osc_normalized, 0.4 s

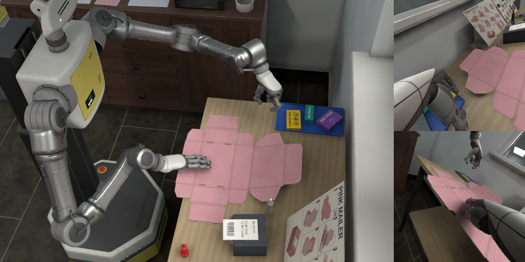R 440 -85 715, 13 8 -99, 87 47 15, 37, tips 31 106 99, 29 155 105, 5 165 111, -19 156 105. L 734 185 849, -11 -14 -99, -87 49 3, 26, tips 15 -21 122, 17 -80 123, 6 -47 80, -11 -44 72. Base. Camera 806 -1146 2259, -17 63 -76, 98 19 -6

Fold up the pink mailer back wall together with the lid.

[0.000, 0.000, 0.000, 0.000, 0.000, 0.000, -0.17, 0.000, -0.007, 0.004, 0.000, 0.000, 0.000, 0.000, 0.000, 0.000, 0.000, 0.000, 0.000, 0.011, 0.146, -0.144, -0.007, -0.172, -0.375, 0.50, 0.000, 0.000, 0.000, 0.000, 0.000, 0.000, 0.000, 0.000, 0.000, 0.000, 0.000, 0.000, 0.000, 0.000, 0.000]
